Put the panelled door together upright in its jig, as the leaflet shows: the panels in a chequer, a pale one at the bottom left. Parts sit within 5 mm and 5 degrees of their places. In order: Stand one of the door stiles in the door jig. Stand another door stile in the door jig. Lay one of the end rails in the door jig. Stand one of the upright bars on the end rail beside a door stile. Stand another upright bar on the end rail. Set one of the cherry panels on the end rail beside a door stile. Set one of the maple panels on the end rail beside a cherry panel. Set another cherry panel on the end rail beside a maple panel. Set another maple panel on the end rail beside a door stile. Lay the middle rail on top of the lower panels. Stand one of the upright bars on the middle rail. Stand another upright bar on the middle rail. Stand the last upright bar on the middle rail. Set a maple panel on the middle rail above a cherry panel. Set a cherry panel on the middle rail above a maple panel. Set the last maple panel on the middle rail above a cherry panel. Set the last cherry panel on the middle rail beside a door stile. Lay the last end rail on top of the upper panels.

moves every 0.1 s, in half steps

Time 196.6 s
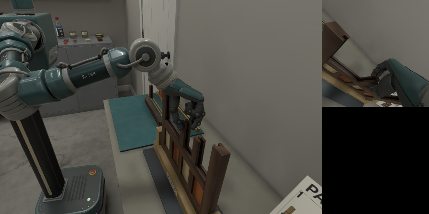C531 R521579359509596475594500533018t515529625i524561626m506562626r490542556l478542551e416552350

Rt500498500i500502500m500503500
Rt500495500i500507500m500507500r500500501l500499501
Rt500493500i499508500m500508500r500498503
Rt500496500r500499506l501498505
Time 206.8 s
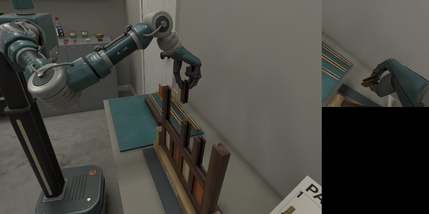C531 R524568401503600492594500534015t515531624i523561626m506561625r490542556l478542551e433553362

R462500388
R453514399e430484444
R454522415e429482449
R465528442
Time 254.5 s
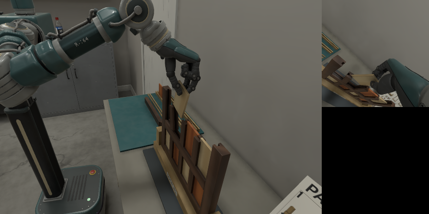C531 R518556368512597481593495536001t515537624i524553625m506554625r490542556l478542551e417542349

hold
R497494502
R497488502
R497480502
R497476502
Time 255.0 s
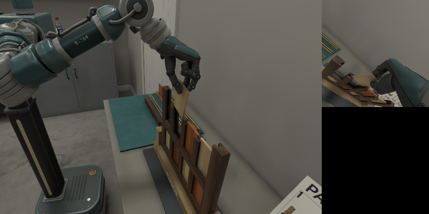C531 R518555367512597481593496536001t516537624i524554625m505554625r490542556l478542551e418542349

R498476504
R498482504
R498488501
hold
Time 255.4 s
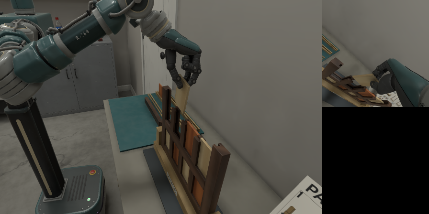C531 R518551368512597481593495536001t516537624i524554625m505554625r490542556l478542551e419541350

hold
hold
hold
hold
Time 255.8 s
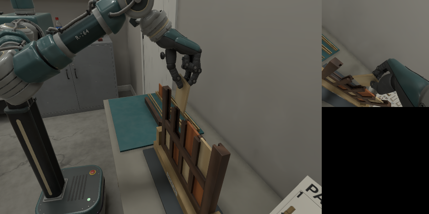C531 R518551367512597481593495536001t516537624i524554625m505554625r490542556l478542551e419541350

R495500503499500498500
R495500503496500498500
R496502505493500497500
R498502504491500497500
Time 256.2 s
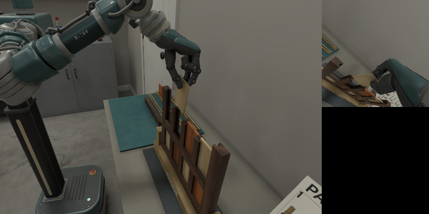C531 R518551367513597480593495536001t516537624i524554625m505554625r490542556l478542551e418542350

R498504504491500497500
R496502505491500497500
R496502505491500497500
R495504503491500497500
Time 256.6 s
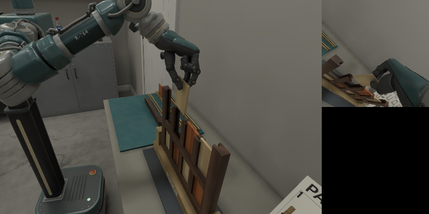C531 R518552368515595473593495537001t516537624i524554625m505554625r490542556l478542551e418542349

R497504502491500497500
R497504502491500497500
R496504505491500497500
R496506505491498497500
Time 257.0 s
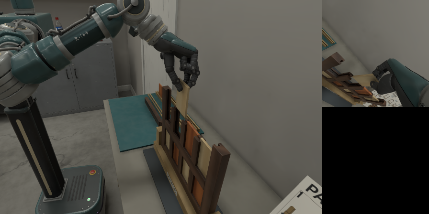C531 R518554368517593467593496537001t516537624i524554625m505554625r490542556l478542551e417542349

R497508502
R497512502497500499500
R497512502t500512496m500494497
R497510502
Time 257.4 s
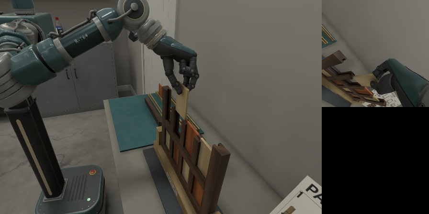C531 R518556368518592464593496538001t515537624i524553625m506554625r490542556l478542551e416542348

hold
hold
hold
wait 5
R497508502
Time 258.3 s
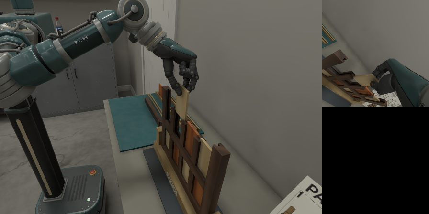C531 R518557368518592464593496537001t515537624i524553625m506554625r490542556l478542551e416542348

R497520502
R497538502500502500500
R498550501
R498558501
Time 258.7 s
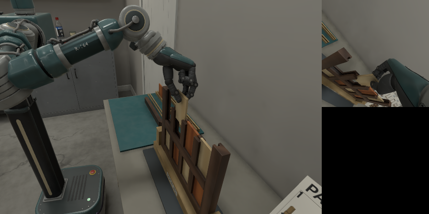C531 R518562368518592464593496537001t515537624i524553625m506554625r490542556l478542551e414543347

R498560501500502500500e486502493
R497554502
R497544502
R497530502
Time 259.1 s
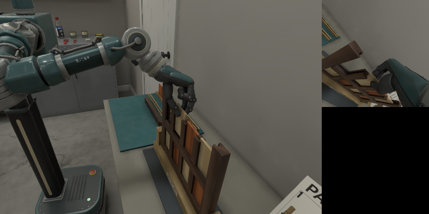C531 R518574368517592464593496536001t515537624i524553625m506554625r490542556l478542551e411544346

R497520502
hold
R497502502
hold
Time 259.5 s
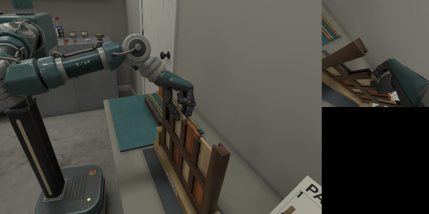C531 R518577368518592464593496536001t515537624i524553625m506554625r490542556l478542551e411544346

hold
Rt501506498i499497499m500497498
Rt501500500i500500501m500499500
Rt500499500i500501500m500501500
Rt500499500i500502499m500502500
Rt500498500i500502499m500503500
Rt500498500i500503500m500503500
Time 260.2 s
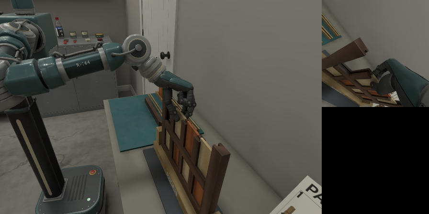C531 R518578368517592464593496536006t515535624i524555625m506556625r490542556l478542551e411544346

Rt500493500i500509500m500508500r500499502l500499501
Rt500495500r500498506l501497503
Rt500497500l501498505
Rl500499503
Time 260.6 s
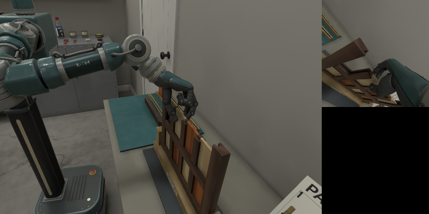C531 R518578368517592464593496536019t515529624i524564625m506563625r490540561l479539554e411544346

Rr500500502l500500502
Rr500500502l500500502
Rr500500502
Rr500500502l501500502
Rr500500502
R497496502l500500502
R497486502
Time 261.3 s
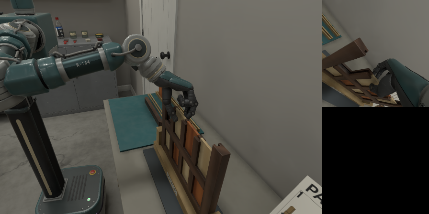C531 R518578368517592464593496536020t515529624i524564625m506564625r490540566l479539559e411544346

R498472504l500500501
R501454516503500501500
R506442534504500502500
R513448561509500503500
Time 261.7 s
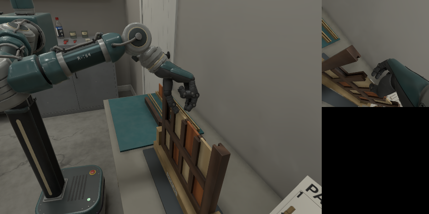C531 R518570370517592466593496536020t515529624i524564625m506564625r490540566l479539560e414544348

R518462587513500505500
R521472605516500509500
R521476612516502509500e565504545
R516482615513502505500
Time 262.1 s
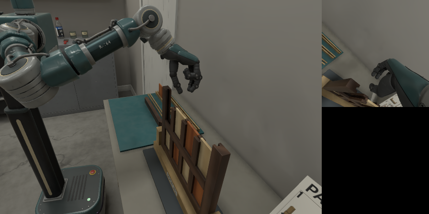C531 R522564387513596474593497535020t515529624i524564625m506564625r490540566l479539560e427546356

R510488614511500505500
R504498616508500504500
R501504618507500503500
R496512619
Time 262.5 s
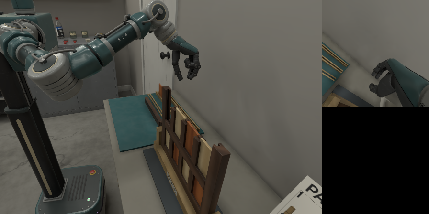C531 R524563413509598481594498534020t515529624i524564625m506564625r490540566l479539560e437547366

R491518618
R487524616e540508552
R486528614
R485530612
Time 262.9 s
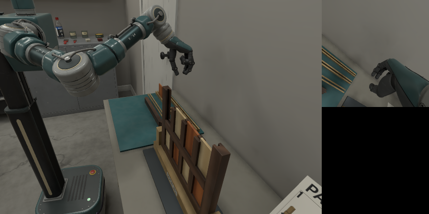C531 R522568436509598481594498535020t515529624i524564625m506564625r490540566l479539560e445549376

R482534612
R479540611503500501500
R477542608504500502500
R474546605507500503500
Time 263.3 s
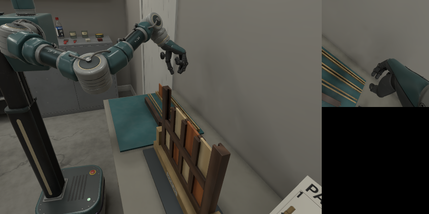C531 R518575458508598483594498535020t515529624i524564625m506564625r490540566l479539560e452554389

R475546602507500503500e518522558
R472550601509500503500
R472552601509500503500
R471556600509500503500
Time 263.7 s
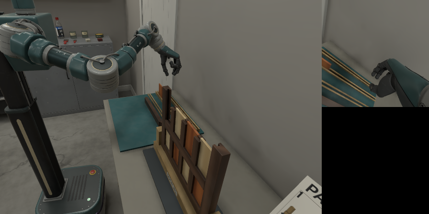C531 R513585478506599489594499534020t515529624i524564625m506564625r490540566l479539560e455559401

R473554598508500504500
R471554600509500503500
R471554600509500503500e500528568
R470554598509500503500e499526569
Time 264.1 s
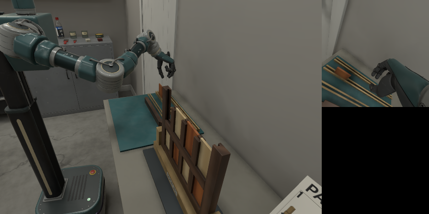C531 R508597498503600495594499534020t515529624i524564625m506564625r490540566l479539560e455566415

R472552594509500503500e496524568
R475556580508500504500
R481554561507500503500
R486550533
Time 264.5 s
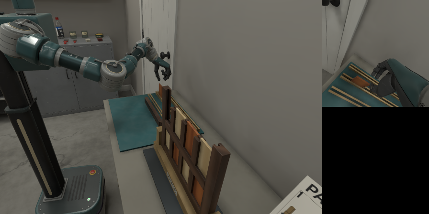C531 R503608514499600500594500534020t515529624i524564625m506564625r490540566l479539560e454571427

R495536513
R498518501
hold
hold
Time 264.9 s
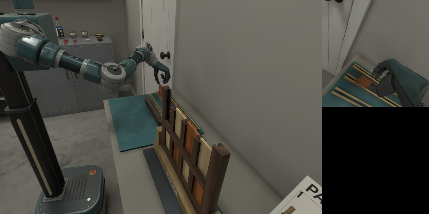C531 R502612516500600501594500534020t515529624i524564625m506564625r490540566l479539560e453573428

hold
R497510502
R497520502
R496532501
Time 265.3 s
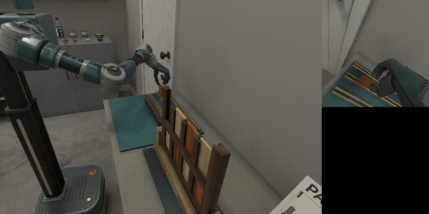C531 R502614516500600501594500534020t515529624i524564625m506564625r490540566l479539560e452574428

R497534499
R497534499
R498526501
R497514502
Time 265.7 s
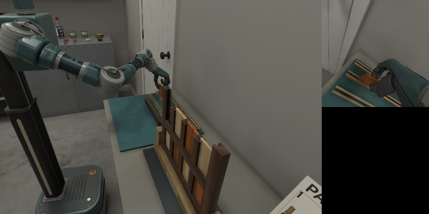C531 R502621516500600501594500534020t515529624i524564625m506564625r490540566l479539560e451577428

hold
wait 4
R500500500
hold
hold
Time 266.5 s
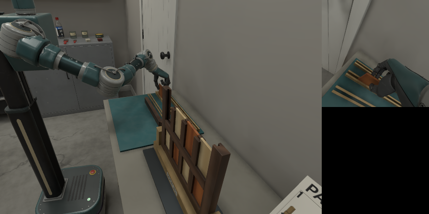C531 R502622516500600501594500534020t515529624i524564625m506564625r490540566l479539560e451577428

hold
Rt500503500i500498500m500498500
Rt500505500i500496500m500496500
Ri500496500
Rt500504500i500496500m500496500
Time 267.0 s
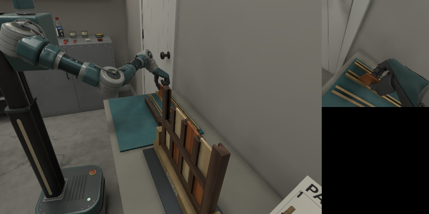C531 R502622516500600501594500534012t515534624i524561625m506560625r490540566l479539560e451577428

Rt500504500i500496500m500496500
Rt500504500i500496500m500496500
Rt500504500i500495500m500496500
Rt500504500i500495500m500496500
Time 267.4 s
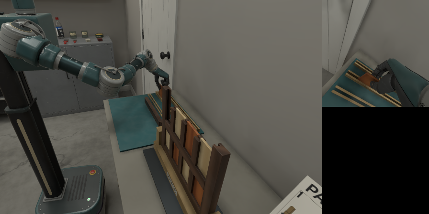C531 R502622516500600501594500534004t515537625i524556625m506556625r490540566l479539560e451577428

Rt500499500m500501500
Rt500505498i499499499m500499499
Rt501511496i499497498m500497498r500500497l500500498
Rt501515495i499496498m500494498l501500497
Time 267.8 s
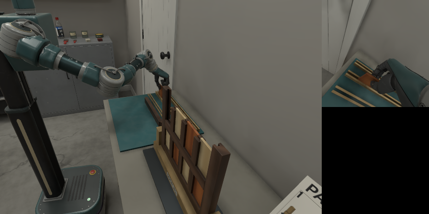C531 R502622516500600501594500534002t515538624i524555625m506556625r490540564l478539558e451577428

R497496502t501513496i499495498r500500497
R497486502i499494498r500500497l501501497
R497470499m499494497r500500497
R499450488r500500497l500500498e513476487
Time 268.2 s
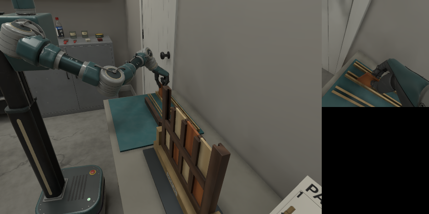C531 R502618515500600501594500534001t515539624i524555625m506555625r490540561l479540555e451576428

R502434472r500500497l500500498e515468473
R509428446e515468451
R512430422r500501497l500501498
R513432406
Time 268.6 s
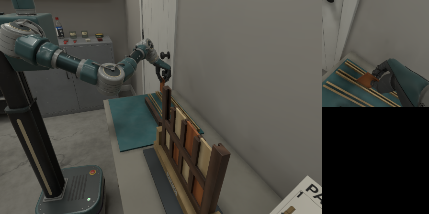C531 R505604503500600501594500534001t515539624i524555625m506555625r490541557l479540553e454571418

R513432402
R514432403r499501499l500501499
R514432403
R514432403e490464425
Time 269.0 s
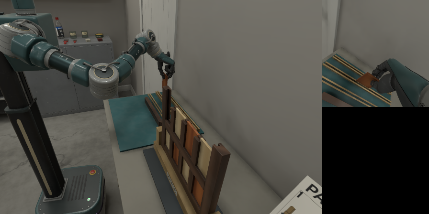C531 R508593486500600501594500534001t515539624i524555625m506555625r490542556l478541551e453566402

R513434402e487460424
R513434402
R510436401
R509436399
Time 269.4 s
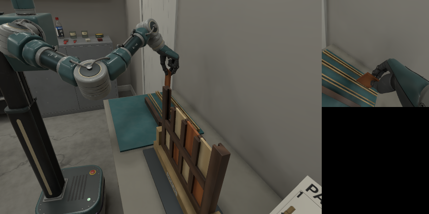C531 R511578463500600501594500534001t515539624i524555625m506555625r490542556l478541551e450558387

R508440398
R507442396
R507442396
R506444395
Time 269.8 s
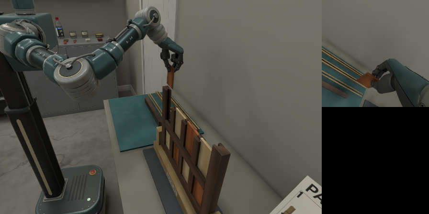C531 R513568444500600500594500534001t515539624i524555625m506555625r490542556l478541551e444553375

R503446394
R502448392
R502448392e464470454
R502450392
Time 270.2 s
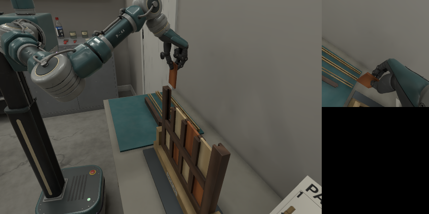C531 R515557420500600500594500534001t515539624i524555625m506555625r490542556l478541551e437548365

R499452392
R499452392
R499452392
R498456395
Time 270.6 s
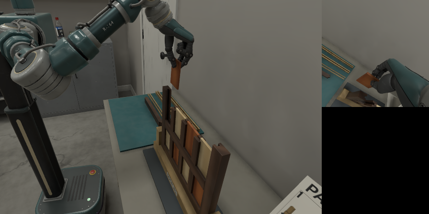C531 R515549400500600500594500534001t515539624i524555625m506555625r490542556l478541551e431543359

R494468400
R489498416
R483524432
R485538460
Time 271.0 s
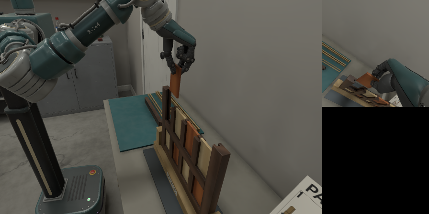C531 R514547382500600500594500534001t515539624i524555625m506555625r490542556l478541551e425542354

R492534484
R497520502
hold
hold
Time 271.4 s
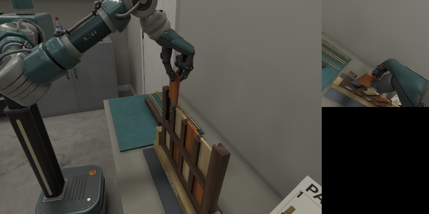C531 R513552380500600500594500534001t515539624i524555625m506555625r490542556l478541551e422544352

R497498502
hold
R497500502502500499500
R495500503503500498500
R495500506503502498500
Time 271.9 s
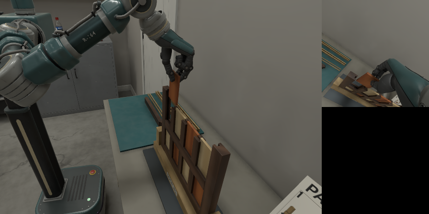C531 R513552381501600502594499534001t515539624i524555625m506555625r490542556l478541551e422544352

R492502510502502496500
R492504513
R492502513498500497500t502511496i498493497m500494497r500501499
R493502512
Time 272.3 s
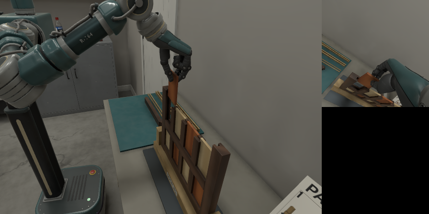C531 R512553382503600501594497533001t515539624i524555625m506555625r490542556l478541551e420544351

R493502512496500498500
R494500509
hold
R498498504
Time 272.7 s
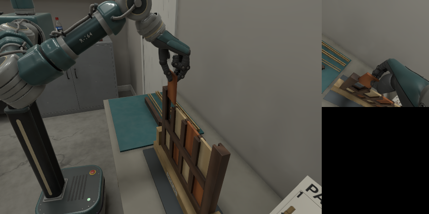C531 R512553383503600500594497533001t515538624i523555625m506555625r490543556l478541551e419544351

hold
hold
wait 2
R495498503
R495496503
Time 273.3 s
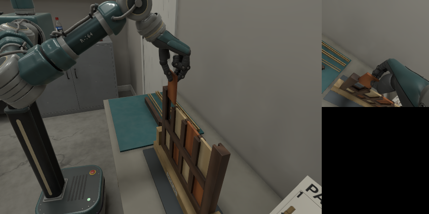C531 R512553384503600500594497533001t515538624i523555625m506555625r490543556l478541551e419544351

hold
hold
hold
R497504502
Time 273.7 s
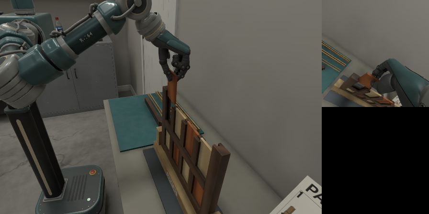C531 R512553384503600500594497533001t515538624i523555625m506555625r490543556l478541551e419544351

R497508502
R497512502
R498512501
R498510501t501512496i499495498
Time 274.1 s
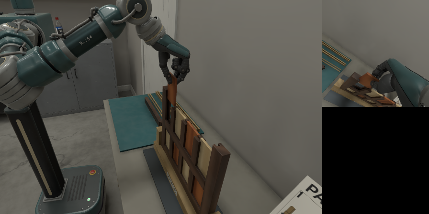C531 R512556384503600500594497533001t515538624i523555625m506555625r490543556l478541551e419545350

R497506502
R497502502
hold
hold
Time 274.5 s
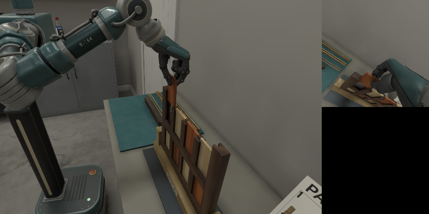C531 R512557384503600500594497533001t515539624i524555625m506555625r490543556l478541551e418545350

R497508502
R497520502
R496538501
R496552501
